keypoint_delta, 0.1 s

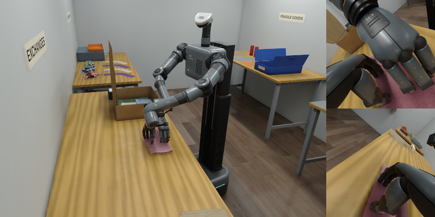R 20 829 1382, 1 100 0, 25 0 -97, 51, tips 17 13 124, 27 81 125, 6 81 125, -16 81 121. L -67 828 1361, 0 100 0, 27 0 -96, 52, tips 16 -13 123, 27 -81 124, 6 -81 125, -16 -81 121. Base. Camera 860, 1 41 91, 100 -1 0

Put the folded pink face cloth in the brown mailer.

R500508500499501504501500495t500500500i500500500m500500500r500500500 L500508501500500500500501500t500500500i500500500m500500500r500500500 B500500500
